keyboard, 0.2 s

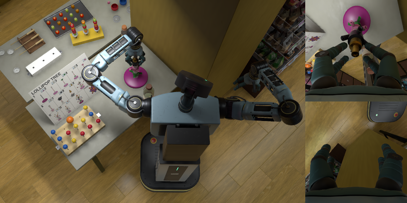R 578 1654 766, 0 100 0, -100 0 1, 112, tips 19 -66 131, 19 66 131, -19 66 131, -19 -66 131. L -56 1645 912, -1 99 -14, 100 2 6, 38, tips 18 27 131, 19 -27 131, -19 -27 131, -19 27 131. Base. Camera 1897, 2 93 37, 100 -3 0

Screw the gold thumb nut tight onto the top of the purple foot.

L> d6 r1 w3 q23
